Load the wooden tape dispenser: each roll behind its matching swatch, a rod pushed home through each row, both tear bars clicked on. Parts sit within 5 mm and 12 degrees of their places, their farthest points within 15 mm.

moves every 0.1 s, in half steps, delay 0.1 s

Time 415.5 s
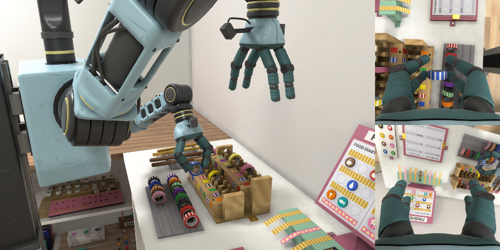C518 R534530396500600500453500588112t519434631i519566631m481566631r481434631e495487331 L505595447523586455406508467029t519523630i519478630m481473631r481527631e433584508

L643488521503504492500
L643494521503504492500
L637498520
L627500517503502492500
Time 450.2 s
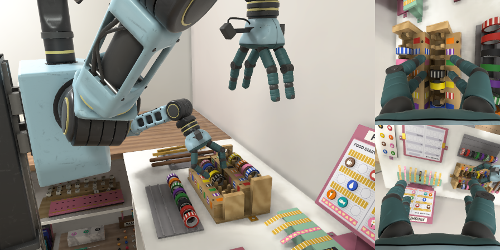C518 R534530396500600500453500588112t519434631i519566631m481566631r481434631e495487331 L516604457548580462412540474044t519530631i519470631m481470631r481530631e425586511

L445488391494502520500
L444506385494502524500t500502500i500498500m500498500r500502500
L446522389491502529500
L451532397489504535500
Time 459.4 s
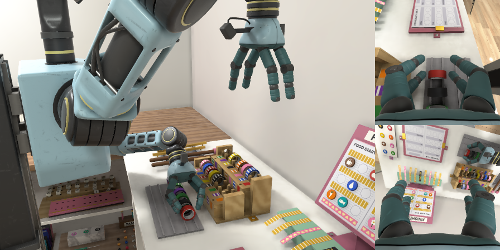C518 R534530396500600500453500588112t519434631i519566631m481566631r481434631e495487331 L496621431519564426403499475043t519530631i519470631m481470631r481530631e415596500

L498508500t500495500i500505500m500505500r500495500
Lt500499500i500501500m500501500r500498500
Lt500497499i500505499m500505499r500495499
hold
hold
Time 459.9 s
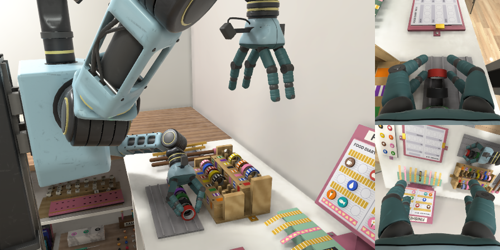C518 R534530396500600500453500588112t519434631i519566631m481566631r481434631e495487331 L496622431519564426403499474034t519525631i519475631m481472631r481527631e414596499

L498482500
L498462502
L504428502500500498500
L512402505
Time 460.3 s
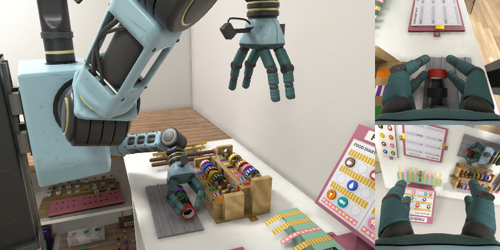C518 R534530396500600500453500588112t519434631i519566631m481566631r481434631e495487331 L496620431519564426403499474029t519523630i519478630m481473631r481527631e415596500

L529384509503500492500
L549380514503498488500
L576392521503498484500
L598412527503496484500
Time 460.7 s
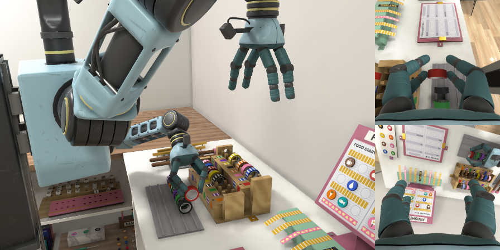C518 R534530396500600500453500588112t519434631i519566631m481566631r481434631e495487331 L500604433522565427403503474029t519523630i519478630m481473631r481527631e421593502

L615440534
L625464537503498490500
L633482540
L635492540503498494500
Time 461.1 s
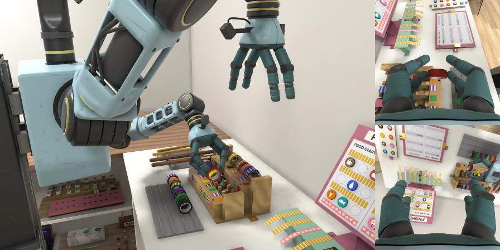C518 R534530396500600500453500588112t519434631i519566631m481566631r481434631e495487331 L517593437526564428404509473029t519523630i519478630m481473631r481527631e436587501

L631496540501498494500
L621498537501496494500
L600500529501496494500
L574500523
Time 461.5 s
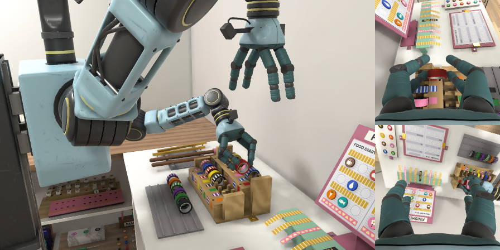C518 R534530396500600500453500588112t519434631i519566631m481566631r481434631e495487331 L538592443528564428404511473029t519523630i519478630m481473631r481527631e450578496

L543502514
hold
L506500505
hold
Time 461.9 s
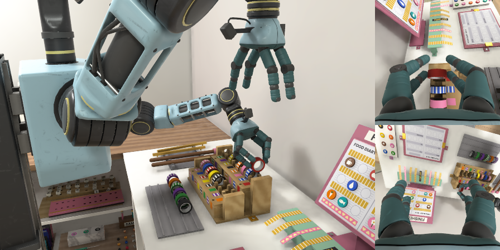C518 R534530396500600500453500588112t519434631i519566631m481566631r481434631e495487331 L547592446529564429405513472029t519523630i519478630m481473631r481527631e456573493

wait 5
L496498502
hold
hold
L496514502
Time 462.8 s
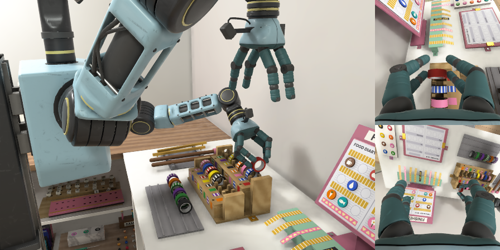C518 R534530396500600500453500588112t519434631i519566631m481566631r481434631e495487331 L548592446530564429405513472029t519523630i519478630m481473631r481527631e456572493

L496532502502500498500
L496548502
L498554502
L496550502
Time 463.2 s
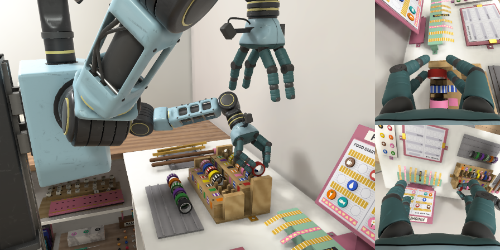C518 R534530396500600500453500588112t519434631i519566631m481566631r481434631e495487331 L548597446531564430405514472029t519523630i519478630m481473631r481527631e456574493

L496542502
L496526502t500502500i500498500m500503499r500498499
L498514500t500505501i500494501m500499500r500501500
L498506500t500507501i500492501m500497500r500503500
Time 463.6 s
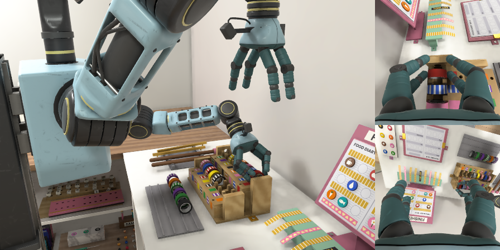C518 R534530396500600500453500588112t519434631i519566631m481566631r481434631e495487331 L548603447531564430405514472030t519524630i519478630m481473631r481527631e455576492

Lr500503500
Lt500503500
Lt500502500
Lt500502500
Lt500502500
L496496500
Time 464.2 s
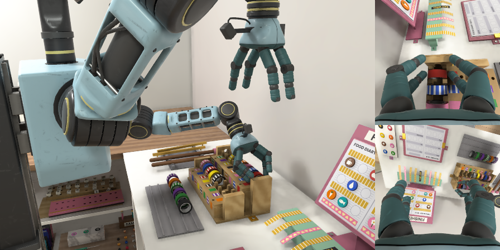C518 R534530396500600500453500588112t519434631i519566631m481566631r481434631e495487331 L548604446531564430405514472043t519530631i519471631m481470631r481530631e455576492

L494482499
L490462499
L474440496
L452426494502500502500t500499500
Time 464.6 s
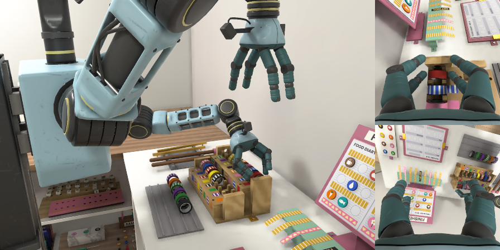C518 R534530396500600500453500588112t519434631i519566631m481566631r481434631e495487331 L547601446531564430405514472044t519531631i519470631m481470631r481530631e454576492

L417438489504502504500
L387460484507502507500
L367482480509502507500e426542548
L357494479509502507500
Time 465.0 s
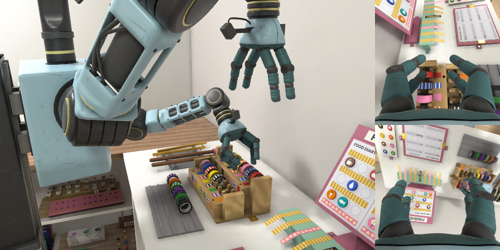C518 R534530396500600500453500588112t519434631i519566631m481566631r481434631e495487331 L535592444530567432405513472044t519530631i519470631m481470631r481530631e449579497

L355504479509502509500
L357514479509502511500t500502500i500498500m500498500r500501500
L365536480515502515500
L377558481522502520500
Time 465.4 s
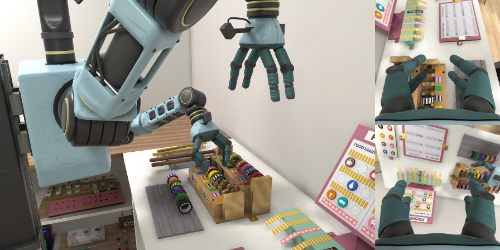C518 R534530396500600500453500588112t519434631i519566631m481566631r481434631e495487331 L513593441527571435405511472045t519531631i519470631m481469631r481531631e436585504

L399578485528502523500r500501500
L419590487530502525500
L441582491524502520500
L458564494519500516500
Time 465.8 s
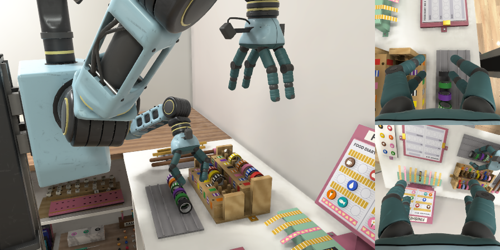C518 R534530396500600500453500588112t519434631i519566631m481566631r481434631e495487331 L498605439518582446404504474047t519532631i519469631m481468631r481531631e428588506

L474540498511500509500
L486520499
hold
hold
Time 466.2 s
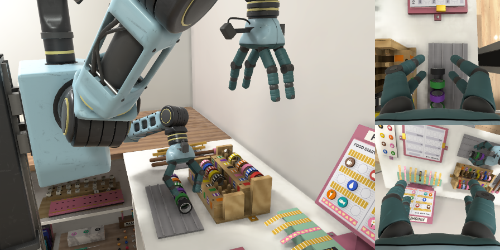C518 R534530396500600500453500588112t519434631i519566631m481566631r481434631e495487331 L494612439514586452403501474047t519532631i519469631m481468631r481531631e426589506

hold
L498512500500502500500
L498528498
L498544498
L498552498502502502500
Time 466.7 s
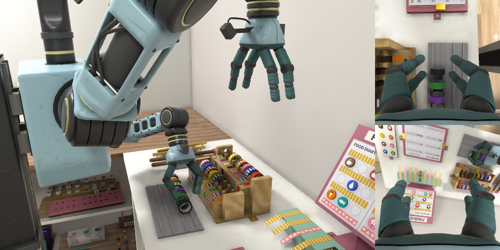C518 R534530396500600500453500588112t519434631i519566631m481566631r481434631e495487331 L494614438513587452403500475047t519532631i519469631m481468631r481531631e426589505

L498548500
L498538500t500495500i500505500m500505500r500495500
L498526500
Lt500495500i500505500
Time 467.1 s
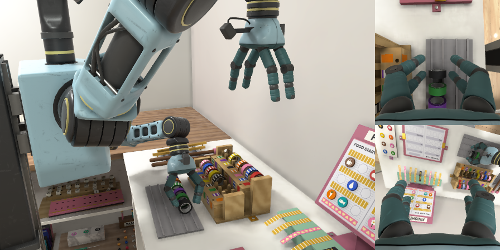C518 R534530396500600500453500588112t519434631i519566631m481566631r481434631e495487331 L494621438512587452403499476046t519531631i519469631m481469631r481531631e425590504

L498508502t500495500i500505500m500505500r500496500
Lt500498500i500501500m500500501r500500501
Lt500497499i500505498m500505499r500495499
L498500500t500499499i500504499
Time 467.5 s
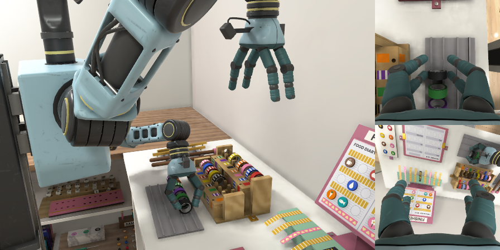C518 R534530396500600500453500588112t519434631i519566631m481566631r481434631e495487331 L494623438512587452403500476034t519525631i519475631m481472631r481528631e424591504

Lt500497500i500506499m500507499r500493499
Lt500498500m500506499
Li500502500
hold
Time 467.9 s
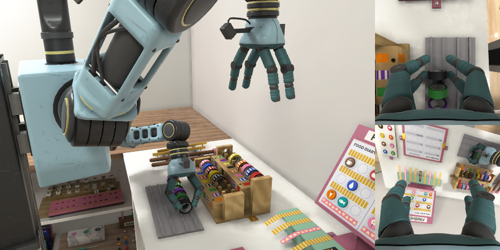C518 R534530396500600500453500588112t519434631i519566631m481566631r481434631e495487331 L494623438512587452403500475027t519523631i519480630m481473631r481527631e424591504

L498490500
L498472500
L502442502
L505410507500500498500
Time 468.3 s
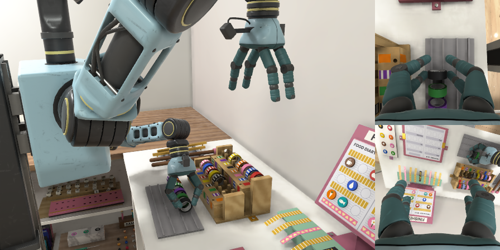C518 R534530396500600500453500588112t519434631i519566631m481566631r481434631e495487331 L494621438512587452403500475026t519522630i519480630m481473631r481527631e424591504

L519388516501498494500
L537378531503498488500
L558386547503496486500
L579404563503496484500
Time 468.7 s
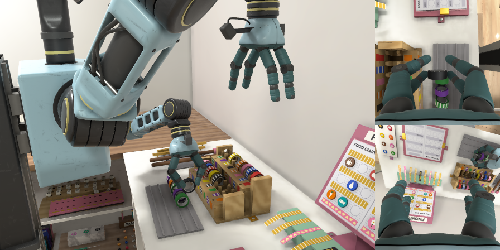C518 R534530396500600500453500588112t519434631i519566631m481566631r481434631e495487331 L498604441515587453403503475026t519522630i519480630m481473631r481527631e430587506

L596430575503496488500
L607456584503498490500
L613476588501498492500
L614490592501498494500
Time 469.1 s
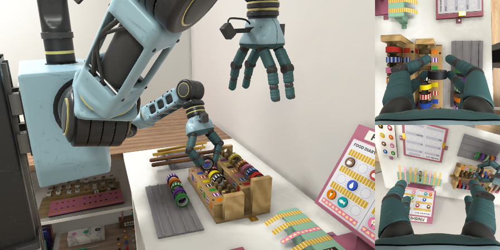C518 R534530396500600500453500588112t519434631i519566631m481566631r481434631e495487331 L513594453521587455404509473026t519522630i519480630m481473631r481527631e439580508

L614496592501498494500
L611498590503498494500
L597500579503498494500
L575500563503498494500
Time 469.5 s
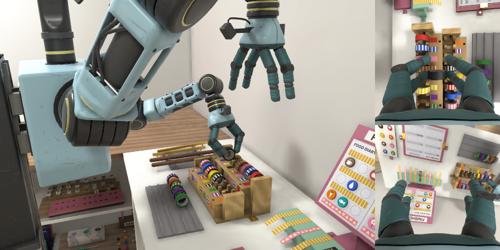C518 R534530396500600500453500588112t519434631i519566631m481566631r481434631e495487331 L531593467523586455404511473026t519522630i519480630m481473631r481527631e447573507

L550500543
hold
L509502511
hold
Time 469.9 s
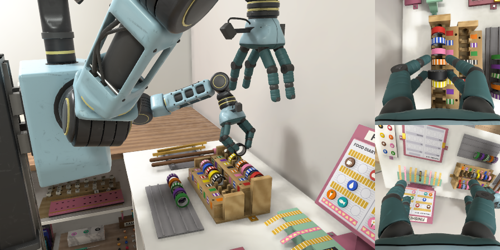C518 R534530396500600500453500588112t519434631i519566631m481566631r481434631e495487331 L540593473525586455405513473026t519522630i519480630m481473631r481527631e453567505

hold
hold
L498516502
L498532504500498498500
L498550504
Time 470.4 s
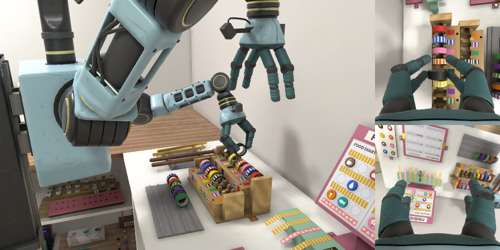C518 R534530396500600500453500588112t519434631i519566631m481566631r481434631e495487331 L540593474525586456405514472026t519522630i519480630m481473631r481527631e453567505

L496556504
L496552502
L496542502
L498528500t500502500i500498500m500504499r500496499
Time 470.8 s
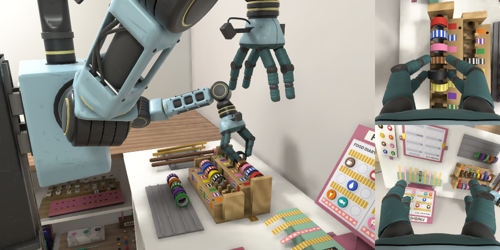C518 R534530396500600500453500588112t519434631i519566631m481566631r481434631e495487331 L540601474526586456405514472026t519522630i519480630m481473631r481527631e451571505

Lt500506501i500493501m500499500r500500499
L498506500t500508501i500490501m500497500r500503500
Lm500497500r500503500
Lr500503500
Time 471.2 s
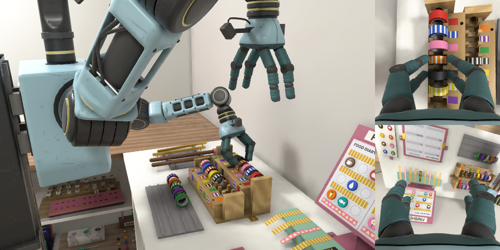C518 R534530396500600500453500588112t519434631i519566631m481566631r481434631e495487331 L540605474526586456405514472035t519527631i519476631m481472631r481528631e450572504

Li500497500r500502500
hold
hold
L494482499
L490464497r500502500
